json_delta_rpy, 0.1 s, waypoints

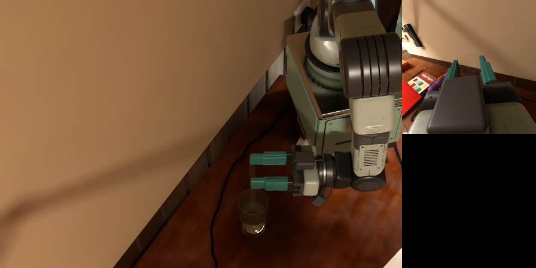R 265 226 233, 98 -22 2, -22 -98 1, 48. Camera 454 973 1371, -7 -61 -79, -98 20 -7

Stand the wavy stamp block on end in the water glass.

{"arm": {"position": {"x": 0.1, "y": -0.3, "z": 0.8}, "rotation": {"roll": 0.1, "pitch": 0.0, "yaw": -0.2}, "grip": 0.41}}
